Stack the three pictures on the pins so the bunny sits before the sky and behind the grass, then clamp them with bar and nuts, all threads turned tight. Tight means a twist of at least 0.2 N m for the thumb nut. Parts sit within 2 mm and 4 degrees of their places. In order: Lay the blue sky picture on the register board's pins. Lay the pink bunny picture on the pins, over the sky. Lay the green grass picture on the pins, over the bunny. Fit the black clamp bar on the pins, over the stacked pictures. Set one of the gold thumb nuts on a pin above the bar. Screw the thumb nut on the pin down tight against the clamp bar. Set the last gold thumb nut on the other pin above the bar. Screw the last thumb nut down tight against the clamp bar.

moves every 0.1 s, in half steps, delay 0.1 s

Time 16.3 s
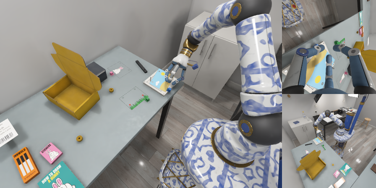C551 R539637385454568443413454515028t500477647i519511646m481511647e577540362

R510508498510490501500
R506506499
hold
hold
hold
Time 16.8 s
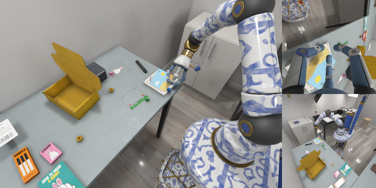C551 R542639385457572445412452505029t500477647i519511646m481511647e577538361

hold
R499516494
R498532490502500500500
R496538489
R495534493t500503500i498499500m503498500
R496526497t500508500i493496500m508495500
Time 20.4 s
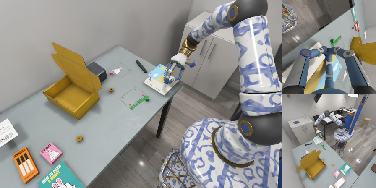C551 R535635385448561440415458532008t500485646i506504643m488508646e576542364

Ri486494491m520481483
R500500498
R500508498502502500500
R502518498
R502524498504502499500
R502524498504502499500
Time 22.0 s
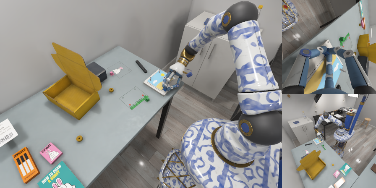C551 R535650385446562443416457532008t500485646i506504643m488508646e577549369

Rt499518490m519480483
Rt499518490i490496494
Rt499518490
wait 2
Rt500509495i495498497m511490493
Rt500499500i499500500m501500500
Ri501500500m499500500
Rt500499500i502501500m499500500
Rt500498500i502501500m499500499
Rt500498500i503501500m498500499
R500496500i502501500
R498478500t500496500i509504501m495501500
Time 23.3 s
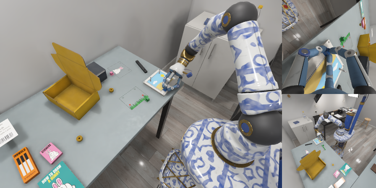C551 R536650385446563443416457532015t500482646i508506643m485510646e577549369

R494458501498502500500i509505502
R478440509498516500500i509504503
R459432520498532500500
R431440528498546502500t500499500i503501501
R408454537498560502500
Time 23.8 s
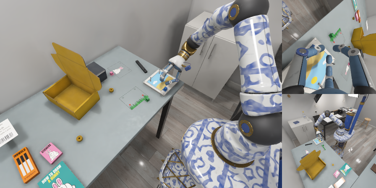C551 R529637388438562452422458546027t500478646i518511646m481511646e576541363

R399472540498568502500i501501500e491464464
R398484535497572504500
R400490534499574504500i501500500
R402492532500574502500
R402494532500574502500
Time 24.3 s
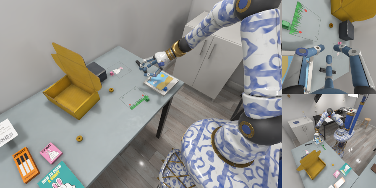C551 R501631399420560497466458584029t500477646i519511646m481511646e572532354

R401498530499574504500
R399502530500572502500e409498458
R395506529500568500500e375510441
R390506530502562500500e364528434
R392512533502554502500
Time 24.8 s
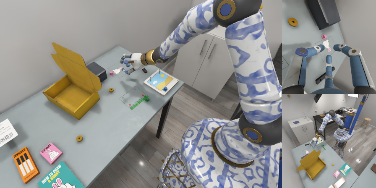C551 R474630409432558545523459588029t500477646i520511646m481511646e554531344

R409526527502534500500
R430540522502516500500
R457548520
R476548515
R489536508
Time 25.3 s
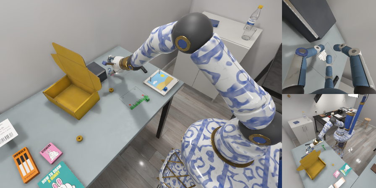C551 R455639416442558558542460581029t500477646i520511646m481511646e530544336

R495522503
R498510502
hold
hold
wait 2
R503516507500502500500
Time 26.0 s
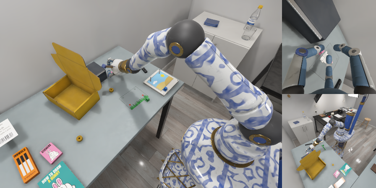C551 R454643417442557558542459581029t500477646i520511646m481511646e527549338

R504532513
R500536512
R495528505502500498500t500502500i498499500m501499500
R494522501t500507500i493496500m506496500
R492516499500500500500i495497500m505497500
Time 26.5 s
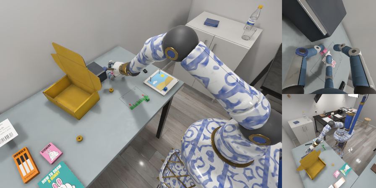C551 R454650419443557559542459581029t500478646i519511646m481511646e524554339

R496510499t500504498i493496497m507496497
R498504500t500511495i485492492m515492492
R498504500t500516491i479488486m521487486
R500504500t500517492i482490488m520487487
Ri490494493m518484487
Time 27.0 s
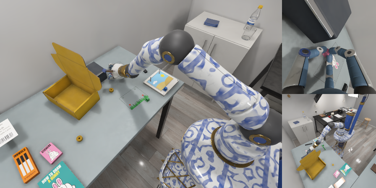C551 R453653419443557559542459581006t500486644i504502640m489510645e523557340

R502504500i492495495
hold
Rm518483486
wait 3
R500502500i492496495m517482486
R504490503
R507472505
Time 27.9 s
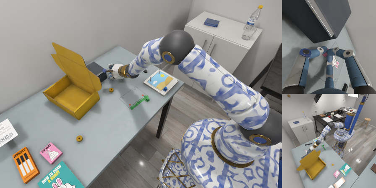C551 R453653419443557559543459581005t500486645i502501639m488509645e523557340

R519456509t500513493i495499498m514483488
R529452512t500510495i500501501m511485491
R530458515t500511494i499501500m512484490
R524466514t500513493i497499498m514483488
R515476508t500515492i494498497m516482487
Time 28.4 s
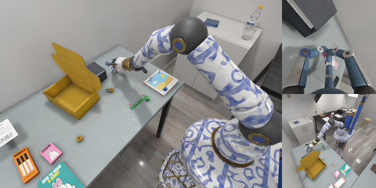C551 R459642422443557559543459581005t500485645i501501639m487508645e530549341

R511486506m517481486
Rt500516491i494497496
hold
hold
hold
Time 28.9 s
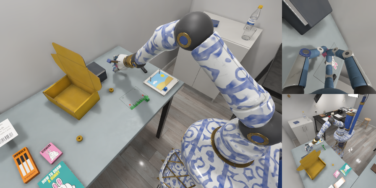C551 R461640423443557559542459581004t500485645i501501639m487508645e533546342

Ri495498497m518481485
hold
hold
R511480496500496500500t500517490i496498498m518480485
R525464492500490500500
R565470481502474500500e589454537
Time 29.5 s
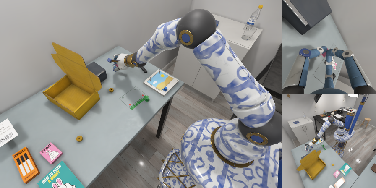C551 R462637422442557558541459581004t500485645i500500639m487507645e534545342

R595486470502456500500e632458564
R606490465500442502500t499517490i497499498m518480484e657472574
R604490465501436504500e652490565
R602492467501432504500e611502543
R606496465499426504500t499516491i498499499e571510529
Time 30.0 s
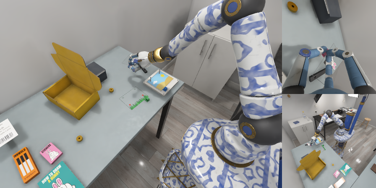C551 R486633414422555529503456590004t500485645i500501639m486507645e565536356

R610500464498422502500
R610500464498420502500
R610500464498420502500
R614500464498422502500t499517491i499499500
R619500463498426502500
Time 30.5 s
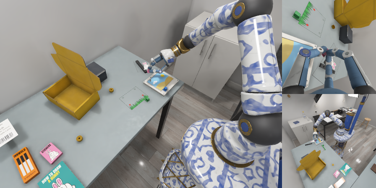C551 R515632403420553471445455570004t500485645i500501639m486507645e579541364

R619498461497432504500
R600504466498448502500e523532522
R573516474498464502500
R543522484500480500500t499517490i500499500m519480483
R517522492500492500500
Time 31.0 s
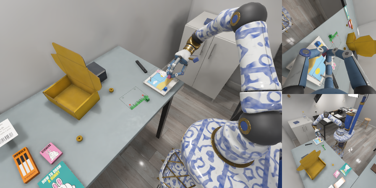C551 R541634394441552438420455539005t500485645i500501639m486507645e585550370

R505514497
R500506500500498500500t499517491m518480484
Rt499516491
Rt499516491i501500500
Rt499516491
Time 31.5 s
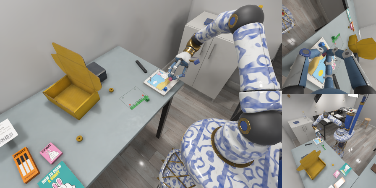C551 R542637393443552437419455537005t500485645i501500639m486507645e585552371

Rt499516491
Rt499516491
Rt499516491i492495494m519482485
hold
R500506498504498503500t499517491i497499499m518480485
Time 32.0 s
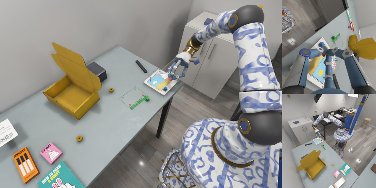C551 R542637393443552437419455537004t500485645i501500639m486507645e585552371

R501514496511496506500t499517490i499500499m519480483
R503518496513496506500t499517491m519480484
R503518496508498503500t499517490m518481484
R500518498504500501500t499516491m518481485
R500522500502500500500t499517491
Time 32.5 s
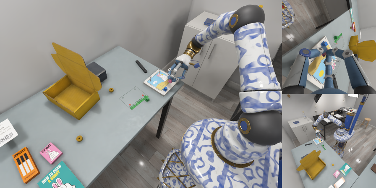C551 R542641393442554439419450531005t500485645i501500638m486507645e585552371

R500526500t499517491
R500528500t499517491
R500524500t499517491
R500520500t499517491
R500512500t499517490m519481484
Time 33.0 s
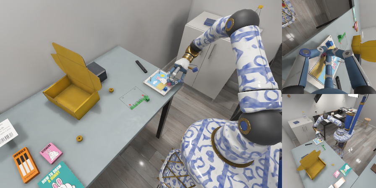C551 R542648393442554439420449531005t500485645i501500638m486507645e585556373

Rt499517491i499499500
Rt499517491
Rt499517491
Rt499517490
Rt498517491
Rt498517491
Rt498517491
Rt499517491m520483485
Rt499508496m510491494
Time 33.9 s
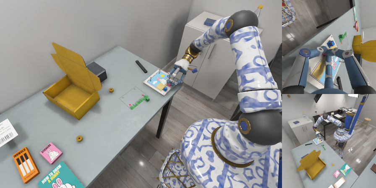C551 R542649393442555439420449531005t500485645i501500638m486507645e585557374

R500498500t500499500i501500500m500499500
Rm499500500
Rt500499500i502501500m498500500
Rt500499499
hold
Rm501499499
R500486500t500497500i503502500m497501499
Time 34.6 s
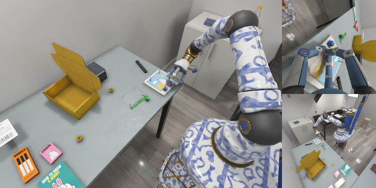C551 R542648393442555439420449531010t500482645i502501639m484508646e585557374

R500466500e508478489
R482452487500502498500i502502501
R456450467499504494500t500499501i508505505m499501501
R427460449498506490500t500499501i511507506m499502501
R408474438498508488500t500498501i512507506
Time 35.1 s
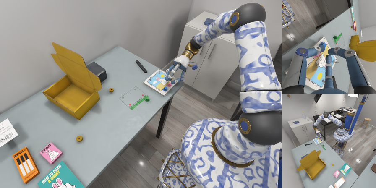C551 R538640390442556440419451532016t500479645i506503640m481509645e583549369

R401486433500510488500e457454461
R403494431499508490500i505503502
R423510444499506492500i503502501
R453532465499504496500
R477534480
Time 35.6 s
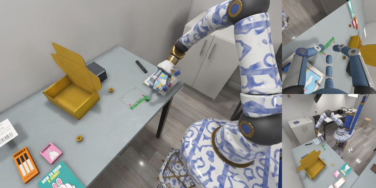C551 R514637373444561444417460539028t500477646i518510646m481511646e571538360

R491526491
R497514495
hold
hold
hold
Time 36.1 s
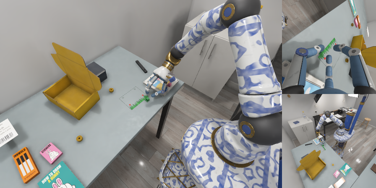C551 R510643370444561444417460540028t500477646i519511646m481511646e569541361

hold
R496516499
R492532497
R490538497
R492532497t500502500i499499500m501499500
R496524497t500508500i494496500m506497500e501514510
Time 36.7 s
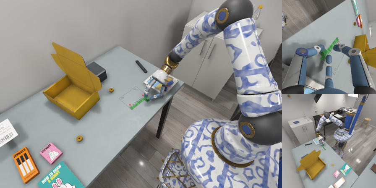C551 R509650369444561444417460540028t500477646i519511646m481511646e567544364

R498518498t500505500i497498500m503498500e503510507
R500510498t500505498i493496497m507496497e501506504
R498504500t500511495i485491492m515491492e500502502
R500504500500500498500t500517491i478487486m523487486
R500504500t500517491
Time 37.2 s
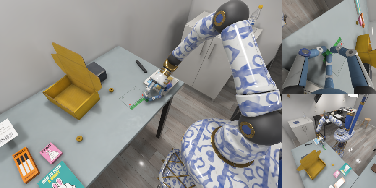C551 R508653369444561444417460540010t500485645i507504642m487509645e567547366

Ri490495494m519485487
R500504500t500515492m519484487
hold
Rm518484487
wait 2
Rm518483486
R500500498
R500482498
R500462500m517482486
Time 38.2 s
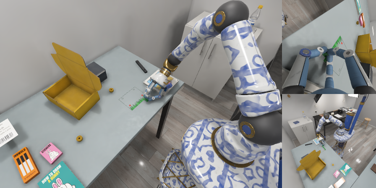C551 R509653369444561444417461540005t500486645i503501640m488509645e567547366

R500446500t500510495i498499499m511485491
R500444500i499500500
R500458500t500511494i498500499m512485490
R500474500t500514493i496499498m515484488
Rt500516492i494497496m517483486
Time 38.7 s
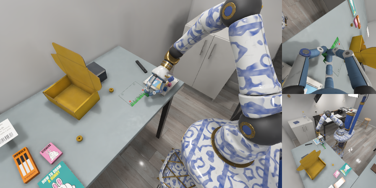C551 R509641369444562444417461540005t500485645i502501639m487508645e568539360

R500496500t500516491i493497495m518482485
hold
Ri494497496m517481485
hold
hold
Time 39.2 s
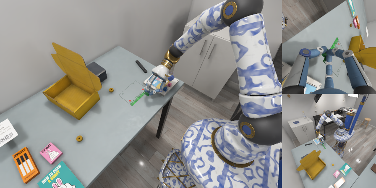C551 R509640369444562444417461540004t500485645i501500638m487508645e568539359

R504482503
R513466510500500502500e518486490
R540468530497500504500t500517491i496498497m518481485e530494502
R567478552495498505500e536510517
R581484567495496507500e538522528
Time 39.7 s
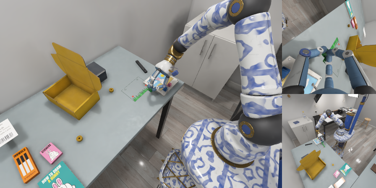C551 R514635373444560443417460540004t500485645i501500639m487508645e571537358

R587486569495496507500e541532534
R590488572493498507500
R589488570493498507500t500517490i497498498m518480484
R585488567493496507500
R578492562495496507500
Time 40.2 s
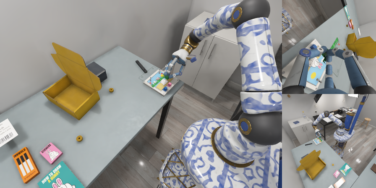C551 R538630392442553439419457540004t500485645i501500638m487507645e582545367

R558506545
R535520525498500502500t499517491i498499499
R513522510e514526512
R503516505
R500508502
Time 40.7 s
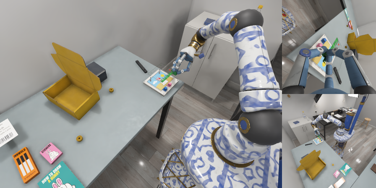C551 R549633401441550436419456540004t500485645i501500639m487507645e588556373

Ri499499500m518479484
hold
hold
hold
R500508498502500502500
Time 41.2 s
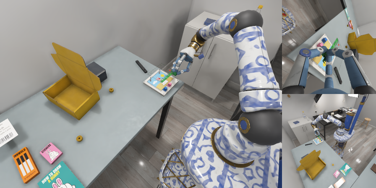C551 R549634401441550437419456540005t500485645i501500639m487507645e588557374

R500518498502498502500
R500524498502498502500
R500524498502498502500
R502520498502498502500
R502518498t499517491i500499500m517479484
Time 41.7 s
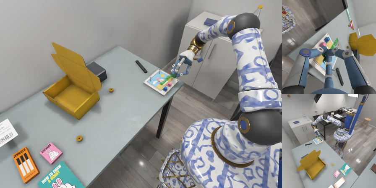C551 R549639401441550436420454538005t500485645i501500639m487507645e588560375

R500518500
R498520500
R500524500t499518490m518479483
R500526498t499518490m517479484
R500522500
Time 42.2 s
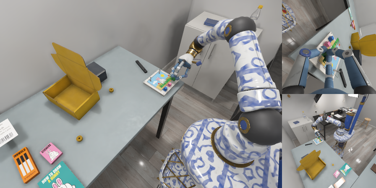C551 R549645401441550436420454538005t500485646i502500639m487507645e588563377

R500516500
R500508500t499517490
Rt499518490m516479485
Rt499517490
Rt499517490
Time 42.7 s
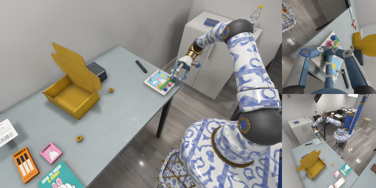C551 R549648400441550436420454538005t500485645i502500639m487507645e588566377

Rt499517490
Rt499518490
Rt499518490i500500501
Rt499517490
Rt499513493m515488490
Rt500505498i500500499m505494497
Rt500499500i500500499m499500500
R500498500t500498500i501500499
Rt500498500i502501500m499500500
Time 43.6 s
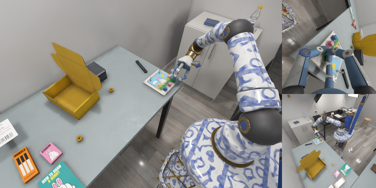C551 R549648400441550436420454538007t500484646i502500639m486509646e588566377

hold
Rm500499499
R500496500t500498500i502501500m499500499
R500480500502500500500t500492500i512507503m492503499
R498460500508498503500i515509505m490505500
R491444505533496511500t500495501i514509506m493504502e513428470
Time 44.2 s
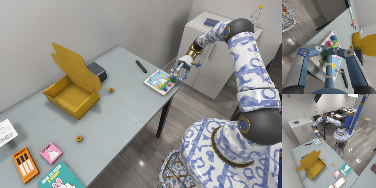C551 R549646401441550437420454537015t500480646i506502640m483509645e588564377

R480440511560492517500t500498501i510507504m497502502
R471446516574486517500
R463460521577480511500m501500500
R460470524576474505500
R458476524575468499500i501501501
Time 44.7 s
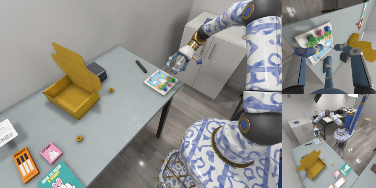C551 R543633405439570462425434499036t500474647i522512646m476513647e589541364

R456480526574462495500e483450453
R453482529574456493500e480460457
R453484529570452490500e465468463
R451486529568448490500e455474465
R449488531568444490500e460480472
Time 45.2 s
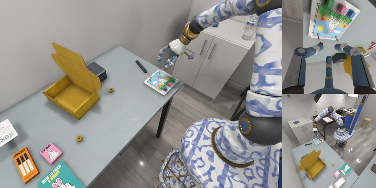C551 R531629413450586495438460433037t500474647i523513647m477513647e582529352

R451488531568442492500e473488478
R451492529568446492500
R451500529570450490500
R453508529573456486500
R453516529573460484500
